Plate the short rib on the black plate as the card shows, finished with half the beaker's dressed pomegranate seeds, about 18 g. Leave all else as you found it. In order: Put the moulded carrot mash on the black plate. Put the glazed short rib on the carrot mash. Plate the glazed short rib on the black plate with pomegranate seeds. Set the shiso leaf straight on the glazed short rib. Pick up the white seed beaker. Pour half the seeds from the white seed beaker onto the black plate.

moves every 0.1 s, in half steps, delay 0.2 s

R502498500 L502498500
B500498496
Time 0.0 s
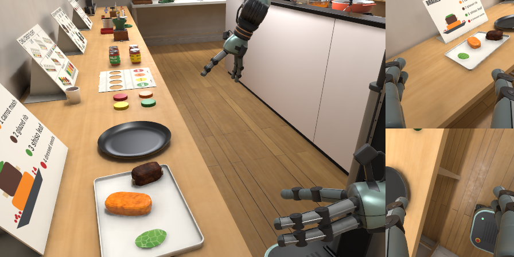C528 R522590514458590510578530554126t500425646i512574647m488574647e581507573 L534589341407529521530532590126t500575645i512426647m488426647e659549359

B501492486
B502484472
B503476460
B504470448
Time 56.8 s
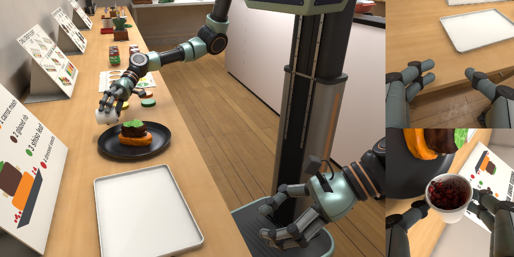C528 R428610479463544418507413450048t500467645i512532647m488532646e517569563 L531606352418558506507500600046t500532646i512469646m488470646e638539389

R510496506496498524500
R513494503493492537500
R515494502491490539500
R505496503497496513500
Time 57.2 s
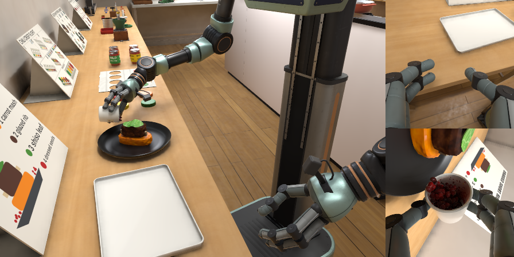C528 R430610481456535417520414453048t500467645i512532647m488532646e523570566 L531606352418558506507500600046t500532646i512469646m488470646e638539390

R494500501503506481500
R487502499507510461500
R490502500506508468500
R495500503503504487500
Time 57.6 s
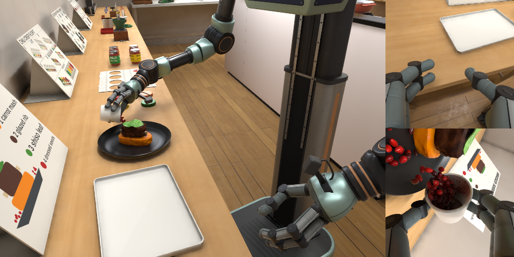C528 R430610481456534417521414454048t500467645i512532647m488532646e524570566 L531606352418558506507500600046t500532646i512469646m488470646e638539390

hold
hold
hold
hold
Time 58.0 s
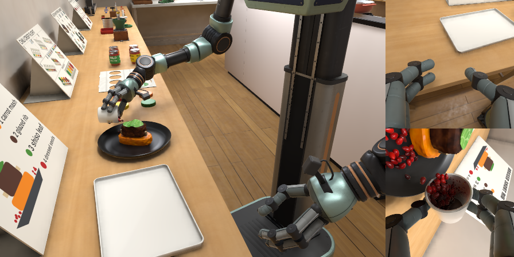C528 R429610481458540419511413452048t500467645i512532647m488532646e522570566 L531606352418558506507500600046t500532646i512469646m488470646e638539390

hold
hold
hold
hold
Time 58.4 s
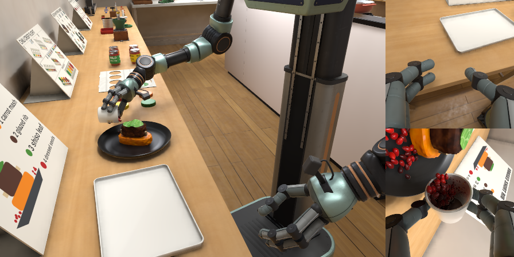C528 R429610481458540419511413452048t500467645i512532647m488532646e522570566 L531606352419558506507500600046t500532646i512469646m488470646e638539390

hold
R497500495500496500500
R490502484500490500500
R483504473500484500500
R479506464500476500500
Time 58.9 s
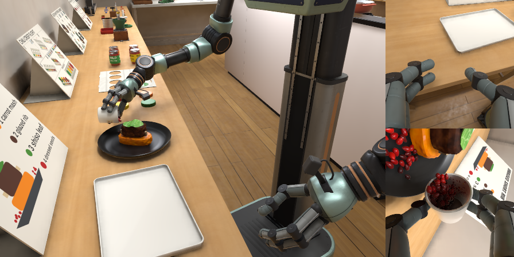C528 R428611480459540418511413452048t500467645i512532647m488532646e521570565 L531606352418558506507500600046t500532646i512469646m488470646e638539390

R478506454500470500500
R480504443500468500500
R487502437500466500500
R499500438502466500500
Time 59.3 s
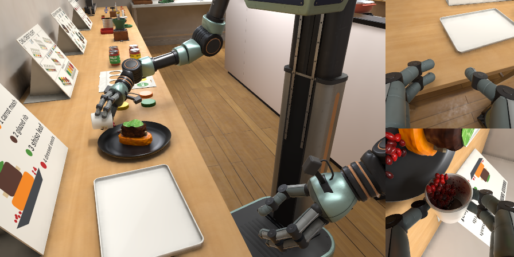C528 R424612472473540412520413454048t500467645i512532647m488532646e510569555 L531606352419558506507500600046t500532646i512469646m488470646e638539390

R505496447502470500500
R508494457500478500500
R507494469500484500500
R508496482497488505500
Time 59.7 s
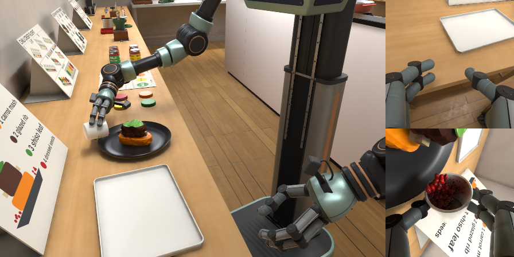C528 R423613459493540409529413460048t500467645i512532647m488532646e496564541 L530606352419558506507500600046t500532646i512469646m488470646e638538389

R512494499482488521500
R517492510465484540500
R511494512474490529500
R496498501508504492500
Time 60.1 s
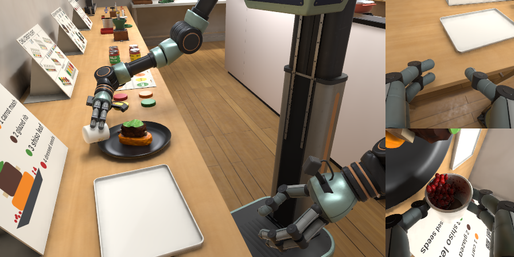C528 R425612453503535406540414469048t500467645i512532647m488532646e492562536 L531606352418558506507500600046t500532646i512469646m488470646e638538389

R488502493534512463500
R488502495529512468500
hold
R500498502
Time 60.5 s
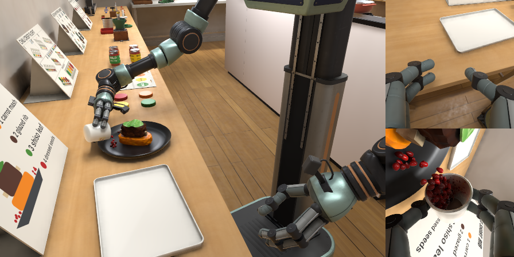C528 R425612453504536407539414468048t500467645i512532647m488532646e492561536 L531606352418558506507500600046t500532646i512469646m488470646e638538389

hold
hold
hold
hold
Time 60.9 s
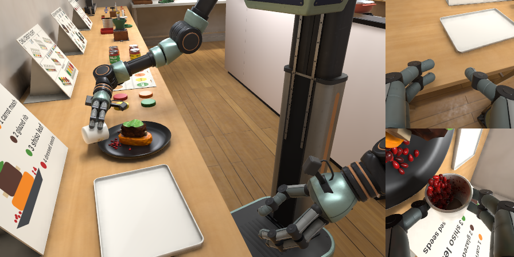C528 R425612453504540409534413463048t500467645i512532647m488532646e492561535 L531606352418558506507500600046t500532646i512469646m488470646e638538389

hold
R498498509500504500500
R494498518500508500500
R494498526500512500500
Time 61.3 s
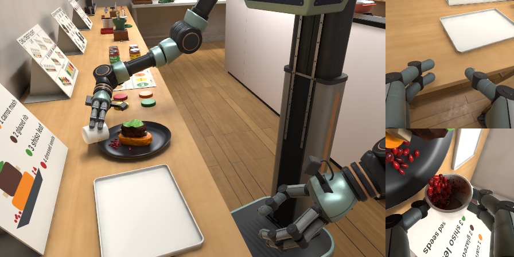C528 R425612453504540409534413463048t500467645i512532647m488532646e492561535 L531606352418558506507500600046t500532646i512469646m488470646e638538389

R495496530498514500500
R496498526498512500500
R499498519497508503500
R508494515485498522500
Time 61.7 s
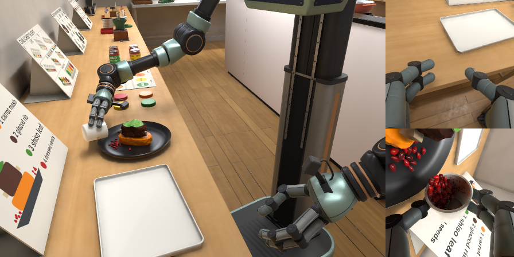C528 R423612458496540409531413461048t500467645i512532647m488532646e495564540 L531606352418558506507500600046t500532646i512469646m488470646e638538389

R515492513469488543500
R517492512466486547500
R503496505491498513500
R491502496521508470500
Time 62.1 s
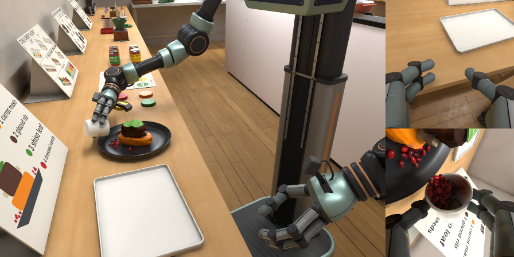C528 R424612461492528404545415471048t500467645i512532647m488532646e498565543 L531606352418558506507500600046t500532646i512469646m488470646e638538389

R484504492535514450500
R488500495525512467500
R496498499
R500498502501500498500
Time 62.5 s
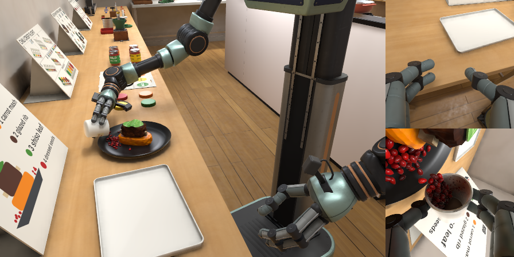C528 R423612460492536407534413463048t500467645i512532647m488532646e497565543 L531606352418558506507500600046t500532646i512469646m488470646e638538389

R501498504
hold
hold
hold
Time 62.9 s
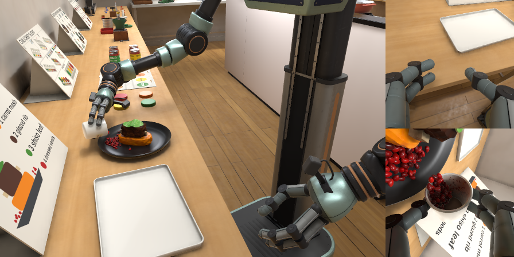C528 R422612460493541409529413459048t500467645i512532647m488532646e497565542 L531606352418558506507500600046t500532646i512469646m488470646e638538389

hold
hold
hold
hold
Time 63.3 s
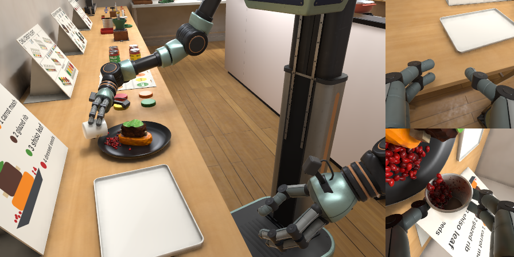C528 R422612460493541409529413459048t500467645i512532647m488532646e497565542 L531606352418558506507500600046t500532646i512469646m488470646e638538389

hold
R500498500501502496500
R500496500504506491500
R498496500508508484500
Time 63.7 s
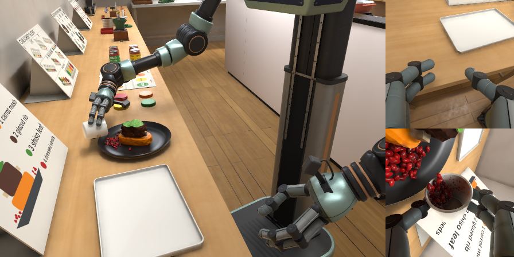C528 R422612460493541409529413459048t500467645i512532647m488532646e497565542 L531606352418558506507500600046t500532646i512469646m488470646e638538389

R494498501511510479500
R492498502514514474500
R492500502517518467500
R493500504517524461500
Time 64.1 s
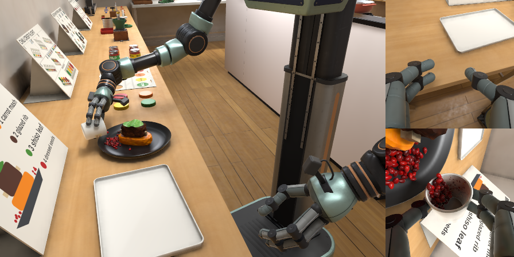C528 R421612460493547412516413453048t500467645i512532647m488532646e497565542 L531606352418558506507500600046t500532646i512469646m488470646e638538389

R491498506516530457500
R492494510513534453500
R495490514508538451500
R499484515504540448500
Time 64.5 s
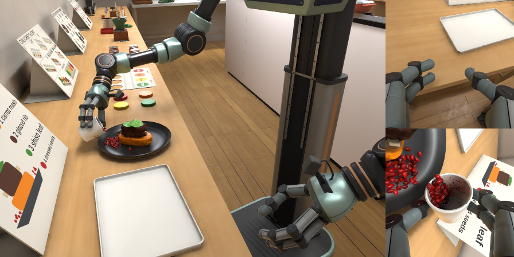C528 R419613460493560420482420442048t500467645i512532647m488532646e495564539 L531606352418558506507500600046t500532646i512469646m488470646e638538389

R502480516500542449500
R501476520496544451500
R498476527495544454500
R491478537492544461500
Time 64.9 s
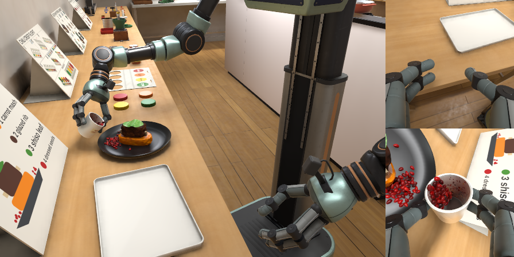C528 R419611463494565424438438452048t500467645i512532647m488532646e494563540 L531606352418558506507500600046t500532646i512469646m488470646e638538389

R483484549490544469500
R476490562488544478500
R470496571488546486500
R465498577488548493500
